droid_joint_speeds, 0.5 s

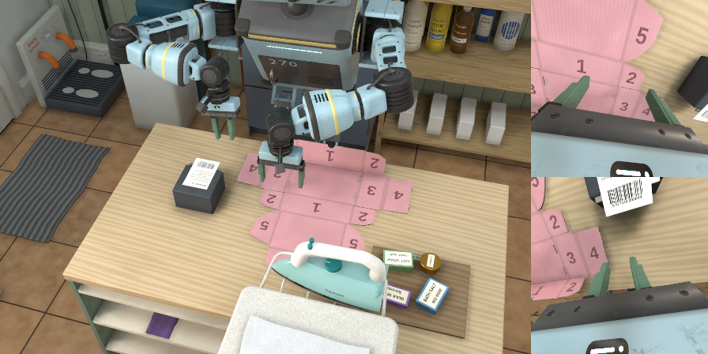R joints 128 52 -96 138 -100 78 -90, 402 -164 108, 22 13 -97, -2 -99 -14, 36. L joints 134 17 -104 86 -78 81 -113, 547 51 112, 0 0 -100, 0 -100 0, 100. Torso joints 333. Base. Camera 1666 359 1363, -65 -21 -73, -26 96 -4

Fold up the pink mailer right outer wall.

[0.00, 0.01, 0.00, 0.00, 0.00, 0.00, -0.01, 0.68, 0.00, -0.01, 0.00, -0.01, 0.00, 0.00, 0.00, 0.09, 0.000, -0.090, 0.150, -0.014]
